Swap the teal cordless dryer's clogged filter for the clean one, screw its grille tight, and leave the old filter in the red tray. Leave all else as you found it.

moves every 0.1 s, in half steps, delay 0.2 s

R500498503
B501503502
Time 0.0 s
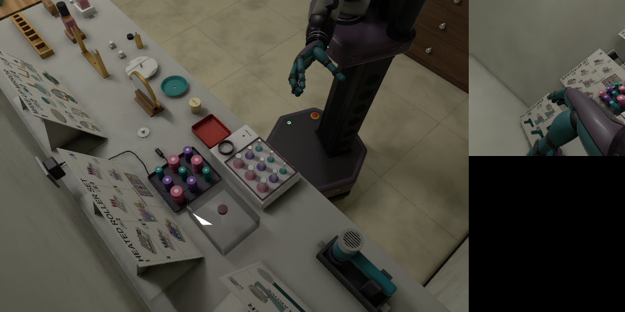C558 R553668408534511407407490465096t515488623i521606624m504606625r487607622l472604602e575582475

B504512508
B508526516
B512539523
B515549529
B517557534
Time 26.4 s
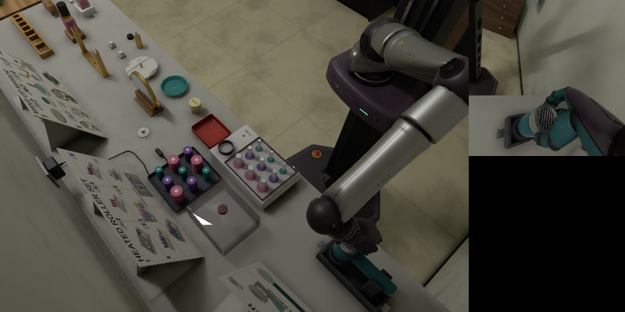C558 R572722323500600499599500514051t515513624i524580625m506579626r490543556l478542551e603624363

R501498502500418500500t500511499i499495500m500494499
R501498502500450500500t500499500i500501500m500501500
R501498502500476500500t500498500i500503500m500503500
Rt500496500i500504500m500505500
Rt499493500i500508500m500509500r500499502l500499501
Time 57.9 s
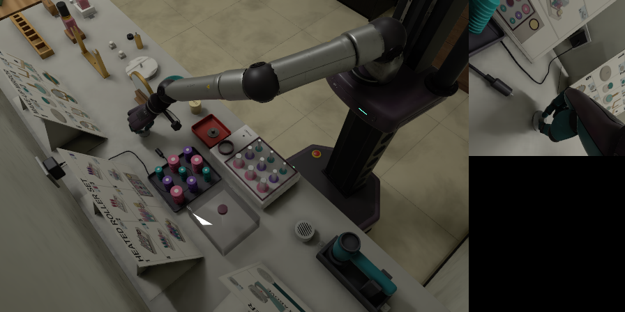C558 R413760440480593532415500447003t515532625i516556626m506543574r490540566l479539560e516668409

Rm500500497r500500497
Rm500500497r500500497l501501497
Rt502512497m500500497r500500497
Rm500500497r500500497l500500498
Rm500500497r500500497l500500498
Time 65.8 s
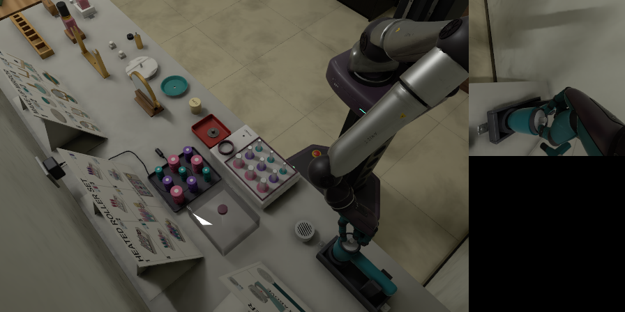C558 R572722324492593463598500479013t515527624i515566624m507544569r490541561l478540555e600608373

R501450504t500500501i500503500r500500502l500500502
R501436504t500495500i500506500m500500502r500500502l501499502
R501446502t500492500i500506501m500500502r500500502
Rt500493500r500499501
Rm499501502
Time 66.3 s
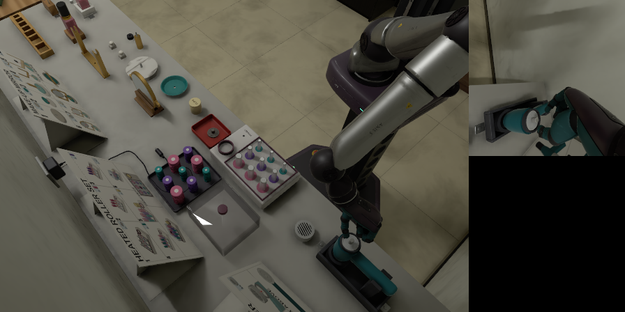C558 R572714324492592463598500479018t515525624i515572625m507543572r490541565l479539559e602604376

hold
Rm500500501
R501498504
Rt500499500i500502500m500500501
Rt500492501i501509501m499501511
Rt500482501i504520501m498511532
Rt501474499i507526499m499539547
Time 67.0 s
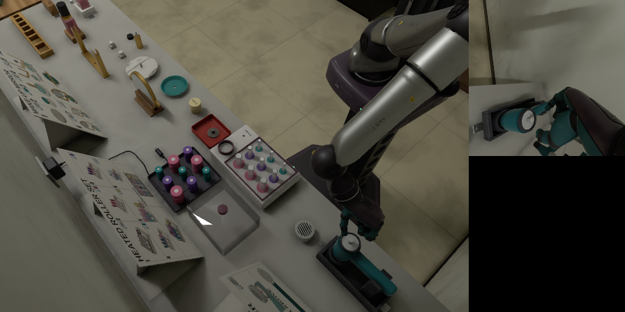C558 R572712324492593463598500479026t515519625i515575626m506543574r490540566l479539559e603602378

Rt501476497i506520497m500559538
Ri505511497m502546518
Rm502528503
Rm501511500
hold
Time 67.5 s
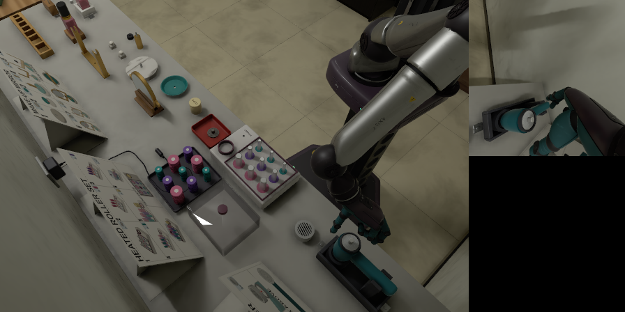C558 R572712324492593463598500479093t515490623i522602625m505595626r490540566l479539559e603602378

hold
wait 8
R498496504t500502501i500502500m500499500
R488480513503498500500t500511502i500491500m500489500
R473466526506494500500
R448466547513488502500t500510501i500491500m500489500
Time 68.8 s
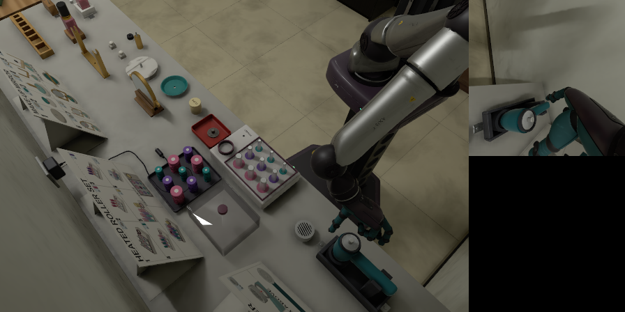C558 R572712324492593463598500479096t515488623i523602626m506605626r490540566l479539559e603602378

R427482566518484503500i501498500m500496500
R415520573524478503500t499503500i500498500m500496500
R417556569525474502500t500501500i500501500m500499500
R432592559530472501500t500506501i500498500m500497500r500500499l500500499e447588430
R447612546530470501500t500501500i500501500m500499500r500500501l500501500e453602427
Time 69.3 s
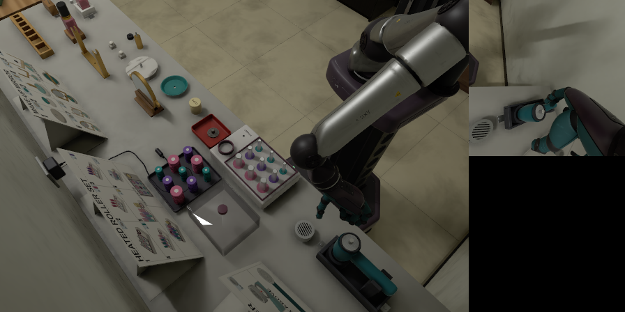C558 R560709335494596472599503490076t515501625i524591626m506592626r490540566l479539559e598601378

R461624534528470499500t500505500i500498500m500497499r500500499l500500499e458616428
R473628524527472498500t500499499i500500499m500500499r500500501l500500501
R482626516524476497500t500501500i500499500m500498500r500501500l501500500
R489620512520480499500t500498500i500501500m500501501r500500501l500500501
R495598507513484499500t500499500m500501500
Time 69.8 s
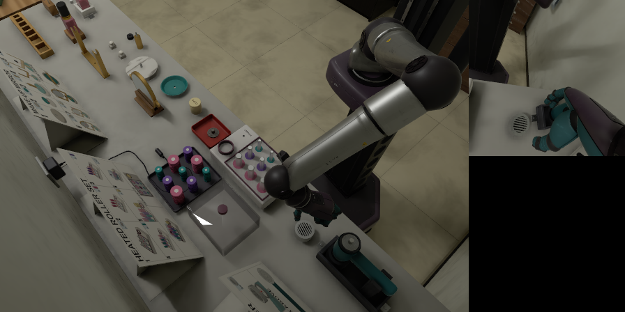C558 R550733344499600492599502511071t515504625i523590625m506590625r490540566l479539559e588622364

R498574504507490499500m500501500
R500542503504494499500
R500520503
hold
hold
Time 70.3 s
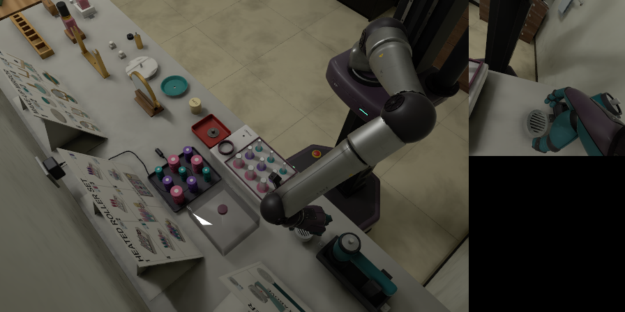C558 R549751345500600500598499520073t515503625i524591626m506591625r490540566l478539560e583639358

hold
R501514502498500501500
R500530500
R501542502498502501500
R500540500
R500536503
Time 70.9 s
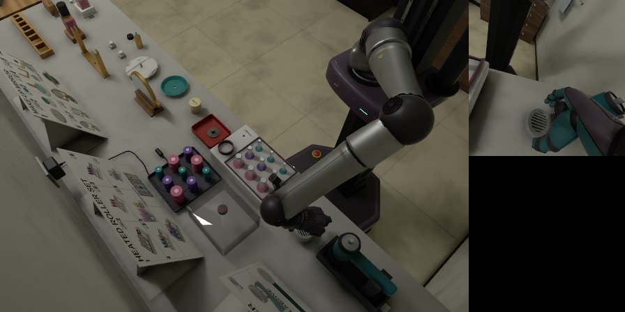C558 R549753345500600500598500521073t515503625i524591626m506591625r490540566l478539560e582641357

R501528502
R503520503
hold
hold
Rt500505500i500496500m500494500
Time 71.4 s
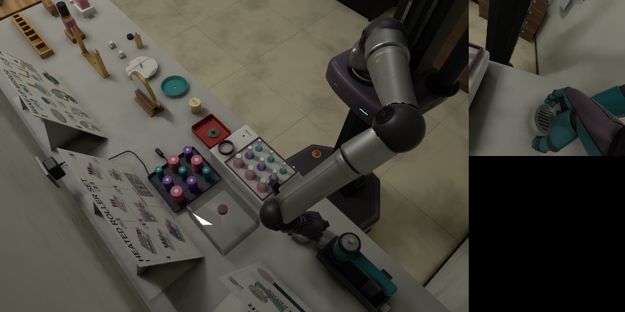C558 R549760344500600500598500520073t515503625i524591626m506591625r490540566l478539560e581646356

R500498503t500511500i500490500m500488500
Rt500511500i500490500m500488500
Rt500509500i500490500m500495500
Rt500498500i500496500m500500499
Rt500506499i500497499m500496499r500500499
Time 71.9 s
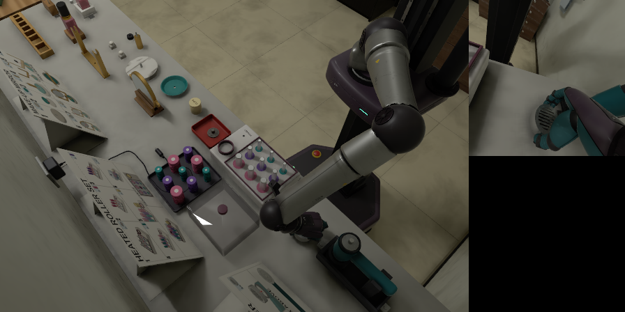C558 R549761344500600500598500520056t515511625i524583626m506581625r490540566l478539560e581647356

Rt502525496i499489498m500486497r500500497l501500498
Rt504543488i498481496m499479494l501500497
Rt504547485i498477496m499477493r500500497
Ri498476495m500476493r500500497l501500497
Rt503542487i498477495m500477493r500500497
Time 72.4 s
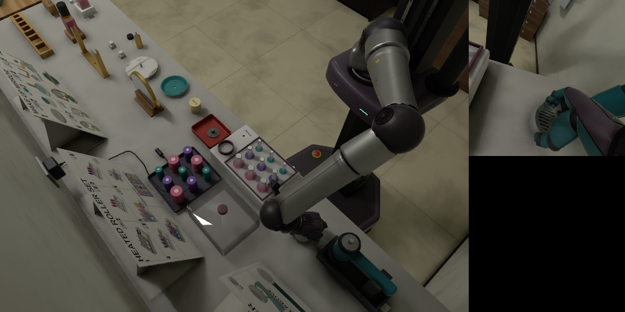C558 R549761344500600500598500520051t516513624i524579625m506579625r490540564l479539558e581647356

Rt502537490i498480496m500480495r500500497l501500498
Rt501529494i498485498m500484497r500500497l500500498
Rt500520497i499490499m501488498l500500498
Rt500515498i499492499m501491498r500501497l500500498
R500488503t500509499i499495500m501493499l500501498
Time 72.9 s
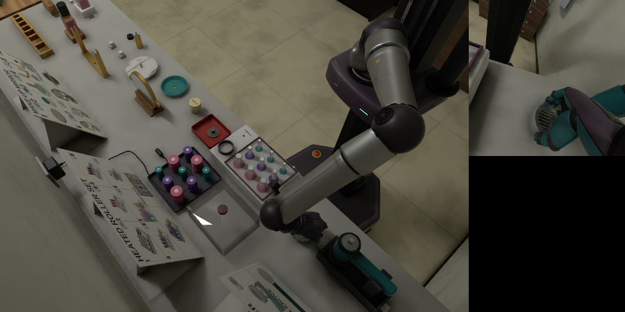C558 R549761344500600500598500520051t515513625i524579625m505579625r491540560l479539555e581647356

R500466503500498500500t500507499i499496500m500494499
R501436502500492500500t501512499i499495500m500493499r499502499
R503404500500484500500t501521497i499491498m500489497r499502500l500501500
R506380498500476500500t502532494i498485498m500484496
R507366496500470500500t503535492i498484497m500483495r500501500
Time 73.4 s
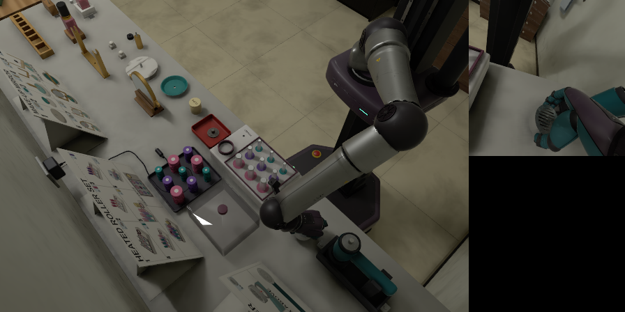C558 R549757344500600500598500521053t515511624i524579626m506579626r490541557l479540552e582644357

R513362491500462500500r500501499l500501499
R518362484500458500500t502532493
R527364476501454502500t502530494i498486498m500484496
R536368469501454502500t502527495i498487498m500486496
R550382457501454502500t502523496i498489498m500488497r500500499
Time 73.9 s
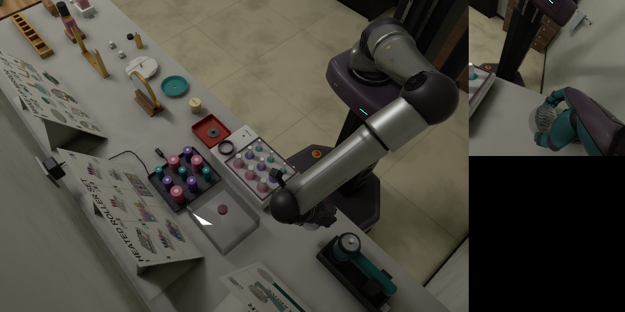C558 R551730343500600499591501542051t515513624i524579625m506579625r490543557l478542551e590627361

R566402442502456499500t501519498i499491499m500489498
R579440432502460499500t501518498i499492499m500490498
R583486428502464499500t501517498m500491498
R571526438500472500500t501520497m500490498
R548548458500478500500t501524496i498490499m500488497
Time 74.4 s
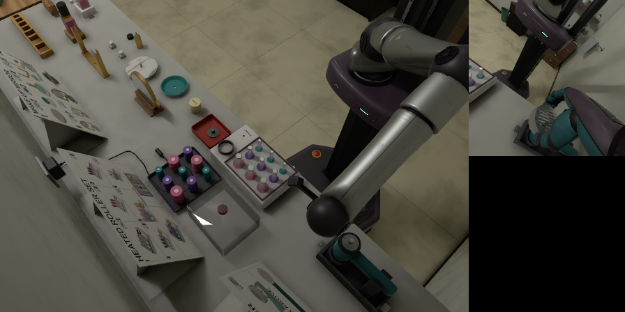C558 R562708333500600500573501569052t515512625i524579625m506578625r490543556l478542551e601618366

R525546481t501526495i498488498m500487496
R512530495t502528495i498487498m500486496
hold
R501502502
Rt501527495
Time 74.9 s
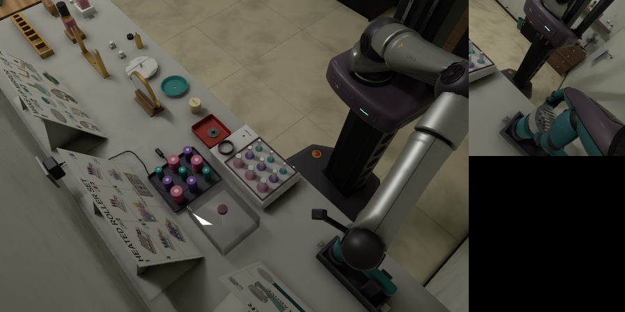C558 R571715324500600500562500578051t516512624i524579625m506578625r490543556l478542551e605624362

hold
R500500503
R501510502
R503522503
R503528503t501526495i499488498
R503524503
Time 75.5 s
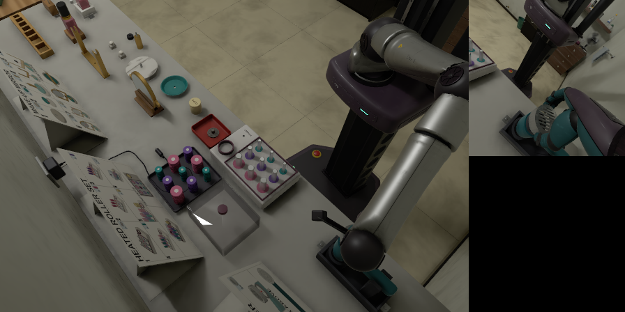C558 R571716323500600500562500578051t516512624i524579625m506578625r490543556l478542551e605625362

R500520503
R500516503
R500510503
Rt501525496i498489499m500487497
Rt501524496
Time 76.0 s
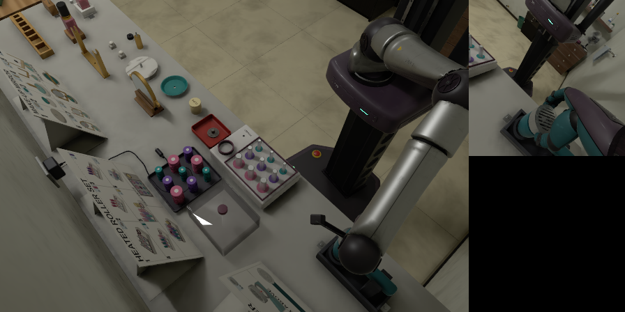C558 R572721323500600500562500578051t515512624i524578625m506578625r490543556l478542551e604628361

hold
Rm501488497
Rt501523497
R501500502500508500500
R501500502500522500500
R500500503500544500500
R500500503498568501500t502525496
R500500503498592501500e484478509
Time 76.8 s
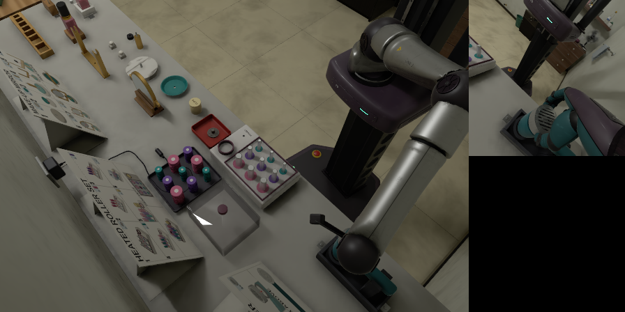C558 R572721323500600500565500576052t515512625i524578626m507578625r490543556l478542551e604628361

R500500503498614501500
R500500503500628500500
R500500503499636498500
R500500503499638498500
R501500504498638501500e531444536
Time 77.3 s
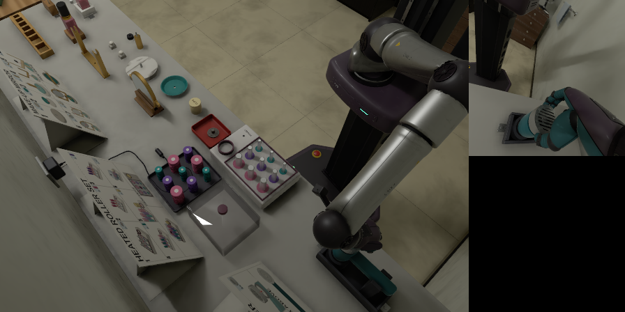C558 R572721323499600500598501521052t515512625i524578626m507578625r490543556l478542551e601623363

R501500504498638501500
R501500504498638501500
R500500506500638500500e566452549
R500500506500638500500
R501500504500638500500e586468553
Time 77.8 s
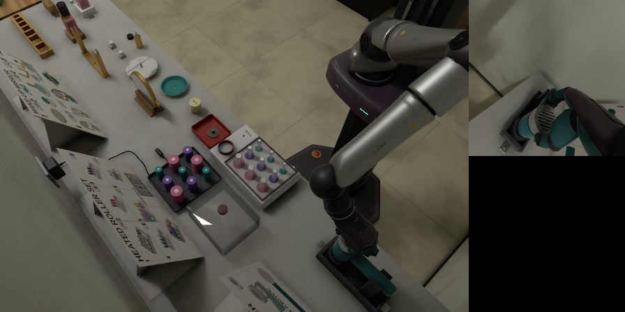C558 R572722323500600500572500430052t515512625i524578626m507578625r490543556l478542551e606611371

R501500504498638501500
R502500506501638502500e580478552
R502500506501638502500
R501500504501638502500
R501500502500638503500
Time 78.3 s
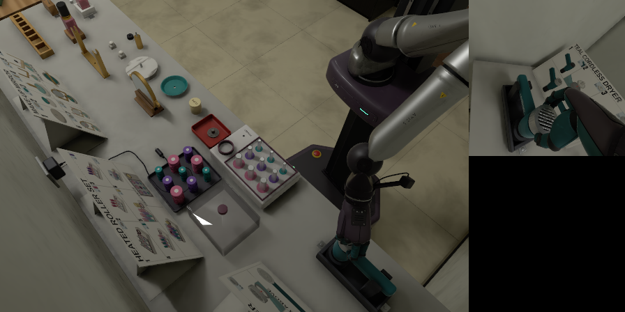C558 R571722323501600500481500402052t515512625i524578626m507578625r490543556l478542551e622603381

R501498502500638503500
R504498502501638502500
R505500503503638500500t503525496
R505500503502636499500
R505500503502636499500
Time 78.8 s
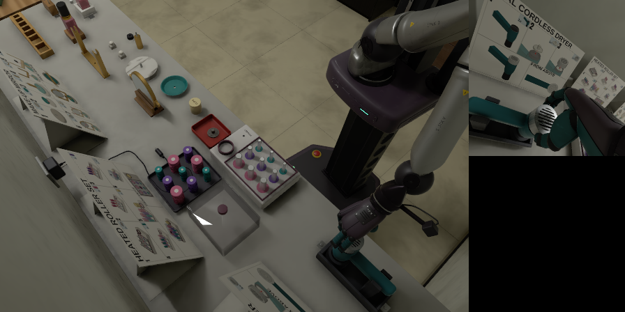C558 R571722323500600499407500462052t515512625i524578626m507578625r490543556l478542551e620600384

R504500502502636499500
R504500499502630499500
R503500497502616499500
R502500499502588499500t501513499i499494500m500493499
R502500499500556497500t500499500i500499500m500499500
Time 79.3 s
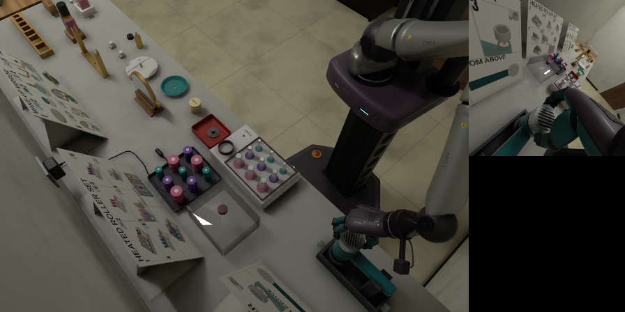C558 R571722324500600500417500556052t516512625i524578626m507578625r490543556l478542551e618611373

R502500499499528498500t500498500i500502500m500502500
Rt500496500i500504500m500504500
Rt500493500i499510500m500509500r500499502l500499501
Rt500494500i499510500m500509500r500497503l500500503
Rt500497500i500505500m500506500r500498506l500499503
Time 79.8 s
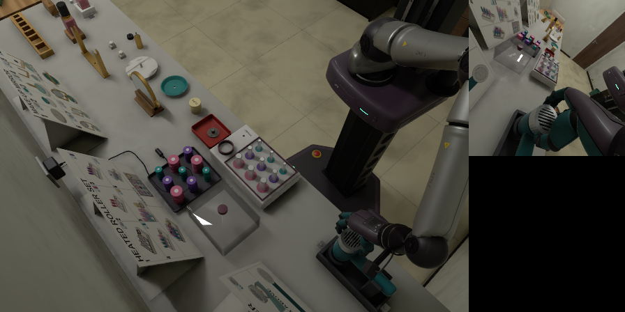C558 R571722324500600500447500585057t515509625i524581626m507581625r490543556l478542551e613617368

R500498503t500501500m500501500r500499504l501498506
R500498503500496500500r500500503
R500498503500472500500r500500502l500500503
R500498503500444500500r500500502l500500502
R500498503500410500500r500500502
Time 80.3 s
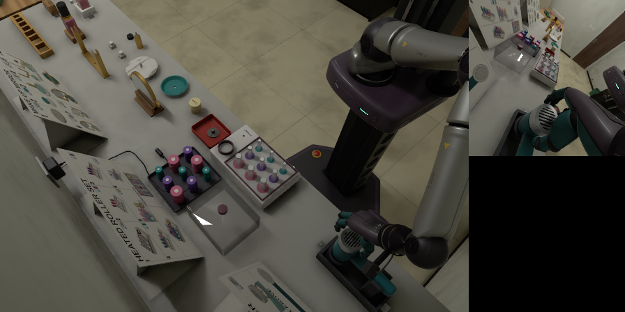C558 R572722323500600500447500585069t515505625i524589626m507589626r490540562l479539557e613617368

R500496503500386500500r500500502
R503496503500372500500r500500502l501500501
R503496503498366501500r500500502e518436561
R503498503498364501500
R501498502498362501500
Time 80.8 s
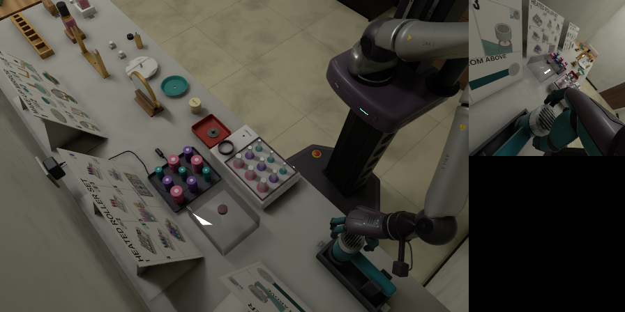C558 R571722323501600500408501539068t515505625i524589626m507588626r490540565l479539559e619609375

R501498502498362501500
R503498503500364500500
R504500505500364500500
R504500507502364499500
R502498506500364500500
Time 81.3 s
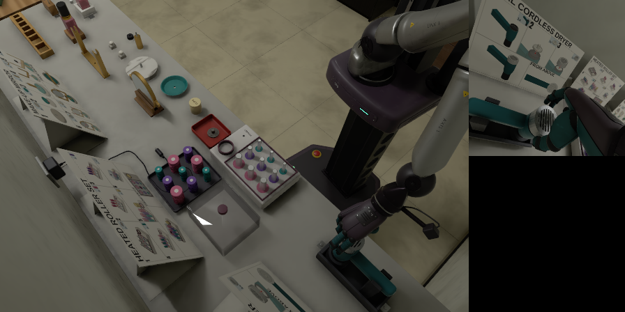C558 R571722323500600500416500446068t515505625i524589626m507588626r490540566l479539560e621599385

R501496504499364498500
R497496503499364498500e440532446
R495496504499364498500
R495498504499364498500e419538443
R497498505499364498500
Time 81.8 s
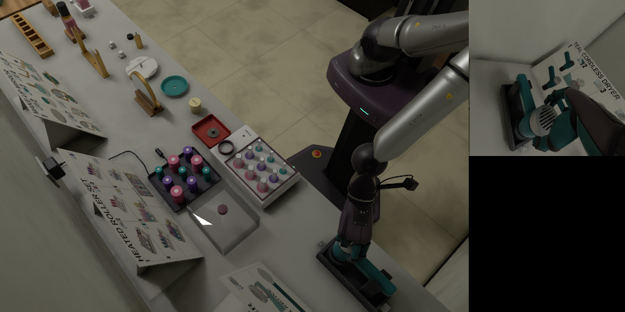C558 R572722323499600501497501400068t515505625i524589626m507588626r490540566l479539560e622605379

R497498505500364497500
R498498504500364497500
R497498503502364499500e449560454
R495498504502364499500
R497498503502364499500
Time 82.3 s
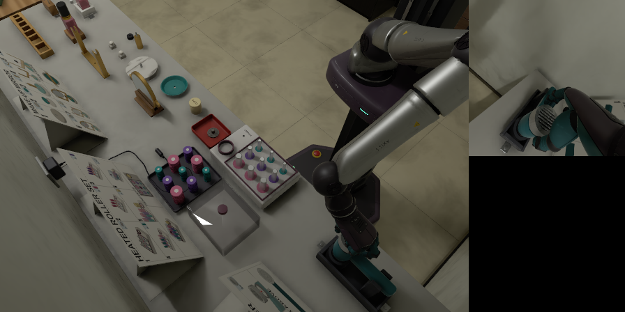C558 R572722323499600500581501441068t515505625i524589626m507588626r490540566l479539560e607613369

R497498503502366499500t500504500i500497500m500495500
R497498503502380499500i500492500
R498498501502400499500m500495500
R500498503500436500500t500504500i500498500m500497500
R500498503500468500500i500500499m500497500
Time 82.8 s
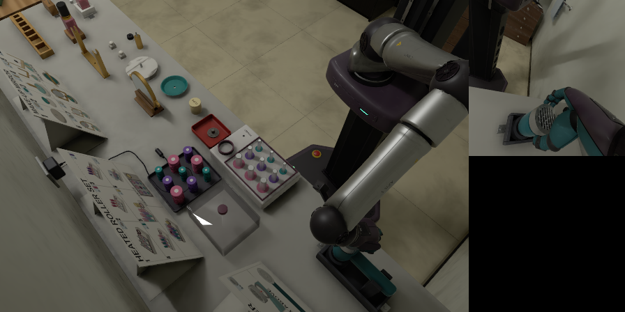C558 R571721323500600499595501532062t515508625i524586626m507585626r490540566l479539560e602624362

R500500503t500517498i499493499m499491498r500500498l500500498
Rt502531494i498485498m499484496r500500497
Rt504546485i498477496m499477493l500500497
R500498503500504500500t504544486r500500497
R500498503500528500500t504545484i498475494m500474492r500500497l501500498
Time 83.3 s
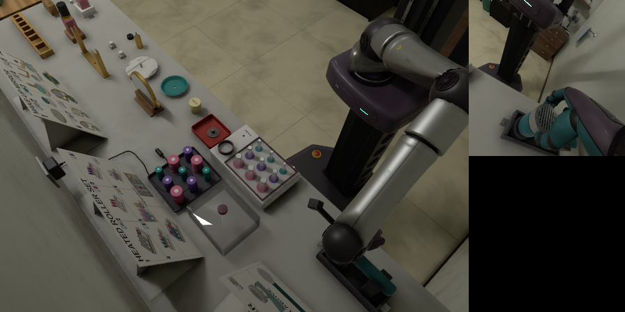C558 R571722323500600500582500557052t515514624i524581625m506581625r490540564l479540558e603627361

R500498503500556500500t503541487i498477495m500476493l501501498
R500498503500590500500t503534491i498481497m500480495r500500497l501501498
R501498504500614500500t502527494i498486498m500484496l500500498e503462519
R500498503500628500500t502519497i498490499m501488498r500501497l500500498
R501500502498632501500t501514498i498492499m501491498l500500498
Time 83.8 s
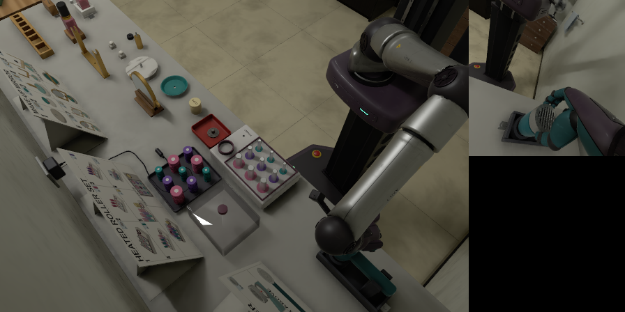C558 R571722323500600500594500535050t515514625i525580625m506580625r490540560l479540555e601625362

R501500502498634501500t501510499i499494500m501493499r500501498l500501498
R500498503498634501500t501509499i499495500r499501498
R500498503499634498500t501515498i499493499m500491498r499501499e554450543
R500498503500634500500t502526495i498488498m500487497r499501500
R500498503500634500500t503537491i498483497m499482495r500501500
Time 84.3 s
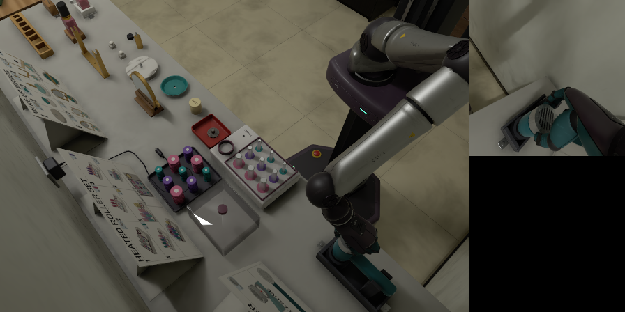C558 R571722323499600500584501445053t515512624i524580625m507580625r490541557l479541552e606614368

R501498504498632501500t503538490i498482497m499481495e583464553
R501498504498632501500r500501499l500501499
R501498504500632503500t503534492i498484498m500483496e578476554
R501498504501632502500t502530493i498486498m500484496
R500500503500630503500t502524495i498488498m501487497
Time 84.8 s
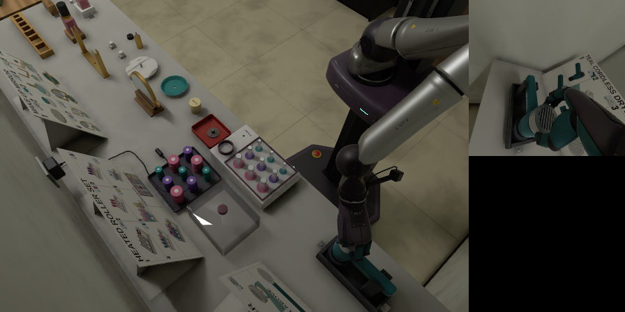C558 R571722323501600501503501400051t515513624i524579625m506579625r490542556l478541552e620606378

R500498500498630501500t501518497i498491499m501490498
R499498498500630503500t501516498i498493499m501491499
R500498500501632502500t501515499m500492499
R503498503501634502500t501517498
R505498503502634499500t502524496i499491499m500489497
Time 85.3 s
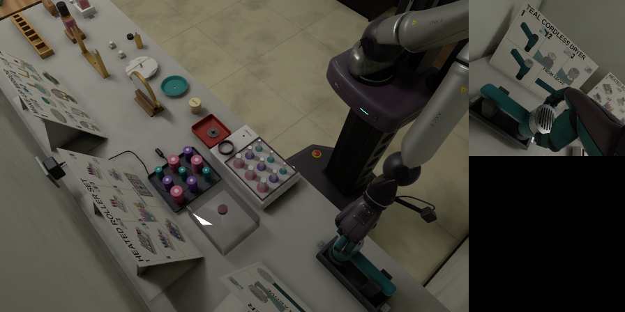C558 R571722323501600499421500439052t515512624i524579625m507579625r490543556l478542551e620599385

R504500502502634499500t502530494i499488498m500487496
R503498500502632499500t503532493i498486498m500485496
R502498499502632499500i498486498
R503498497502620499500t502530494
R500498497500604500500t502524496i499489499m500489498
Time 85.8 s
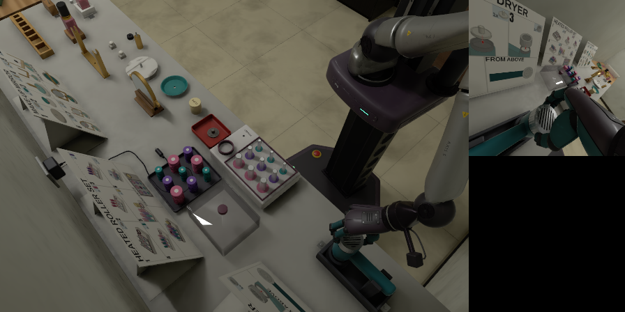C558 R571722324500600500405500530051t515513624i524579625m506579625r490543556l478542551e617606377

R500498497500574500500t501509499i499496499m500496499
R499498498500544500500t500499500i500501500m500501500
R500500500499520498500t500497500i500503500m500503500
Rt500495500i500504500m500504500
Rt500492500i499508500m500508500r500498503l500500502
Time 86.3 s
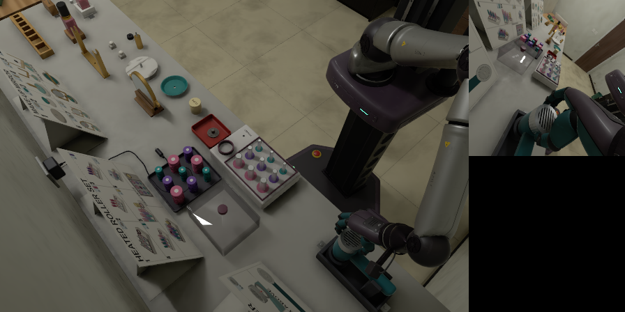C558 R571722324500600500445500583053t515512624i524580625m506581625r490543556l478542551e612616368

Rt500494500r500498506l501498505
Rt500497500i500504500m500504500r500499505l500498503
Rr500500503l501498505
R500498503500488500500t500501500r500500502l500500503
R500498503500462500500r500500502
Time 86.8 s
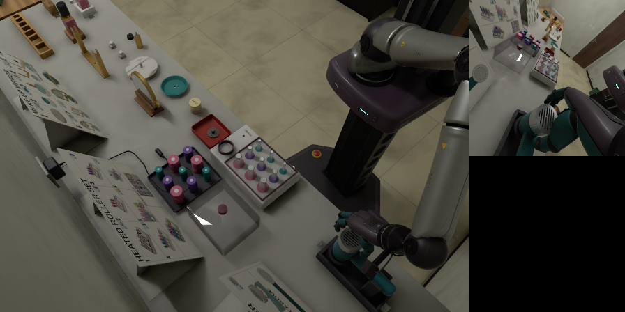C558 R571722323500600500447500585069t515504624i524589625m506589626r490541561l478540555e611616368

R500498503500430500500r500500502l500500502
R500496503500400500500r500500502
R501496502500380500500r500500502e527440553
R501496502498368501500r500500502
R503498503498364501500l501499501
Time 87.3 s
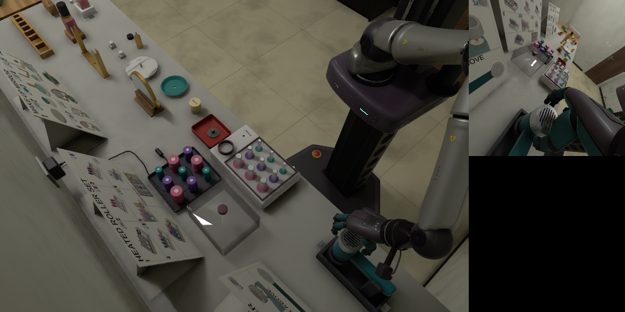C558 R571722323501600500424501565068t515505624i524588625m506589626r490541564l478540558e615612371

R503498503498362501500r500499501
R503498503498362501500
R501498502498364501500
R504500505500364500500
R505502506502368499500e560528499
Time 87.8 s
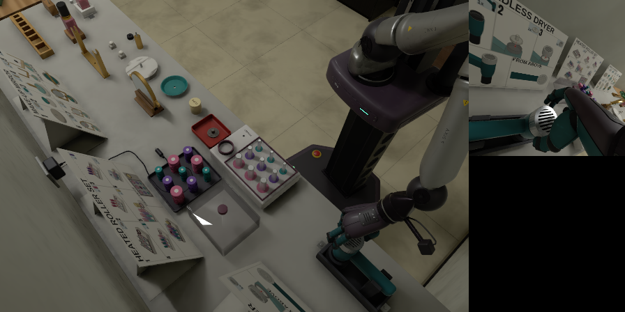C558 R571722323500600500403500475068t515505624i524588625m506589626r490540566l479539560e618600383

R505500509502368499500e550544478
R504498507500368500500e511544461
R501496504497366500500e468536451
R498496501497364500500
R497498503499364498500e419534443
